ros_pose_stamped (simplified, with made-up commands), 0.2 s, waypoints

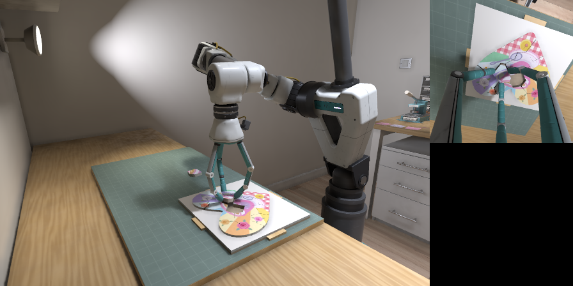R 567 78 848, 1 1 -100, 14 99 1, 34, tips 0 -23 199, 20 11 199, -21 12 199. Base. Camera 850 628 1169, -40 -87 -28, -90 43 -3
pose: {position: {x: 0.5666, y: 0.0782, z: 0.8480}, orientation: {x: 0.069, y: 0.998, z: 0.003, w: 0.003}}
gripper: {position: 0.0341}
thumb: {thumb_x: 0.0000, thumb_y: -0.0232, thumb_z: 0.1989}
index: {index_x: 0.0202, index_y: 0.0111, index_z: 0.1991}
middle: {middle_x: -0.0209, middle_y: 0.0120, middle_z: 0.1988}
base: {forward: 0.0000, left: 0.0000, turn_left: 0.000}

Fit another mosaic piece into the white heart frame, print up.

pose: {position: {x: 0.5667, y: 0.0782, z: 0.8470}, orientation: {x: 0.069, y: 0.998, z: 0.003, w: 0.003}}
gripper: {position: 0.0203}
thumb: {thumb_x: 0.0000, thumb_y: -0.0160, thumb_z: 0.1967}
index: {index_x: 0.0107, index_y: 0.0048, index_z: 0.1961}
middle: {middle_x: -0.0117, middle_y: 0.0054, middle_z: 0.1958}
base: {forward: 0.0000, left: 0.0004, turn_left: 0.000}
